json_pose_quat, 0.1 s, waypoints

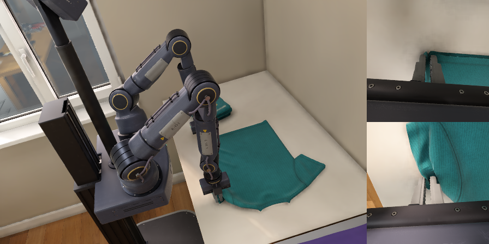R 324 -188 14, 1 0 -100, 100 0 1, 8. L 368 183 15, 0 0 -100, 100 0 0, 8. Base. Camera 227 -988 1048, 4 80 -60, 96 -20 -20
{"right": {"position": [0.324, -0.188, 0.014], "rotation": [0.004, 0.707, 0.707, 0.001], "gripper": 0.008}, "left": {"position": [0.368, 0.183, 0.015], "rotation": [0.001, 0.706, 0.708, 0.000], "gripper": 0.008}, "base": [0.000, 0.000, 0.000]}

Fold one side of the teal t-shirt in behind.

{"right": {"position": [0.324, -0.188, 0.013], "rotation": [0.002, 0.705, 0.710, 0.001], "gripper": 0.003}, "left": {"position": [0.367, 0.183, 0.013], "rotation": [-0.002, 0.708, 0.706, 0.001], "gripper": 0.003}, "base": [-0.001, -0.001, 0.001]}
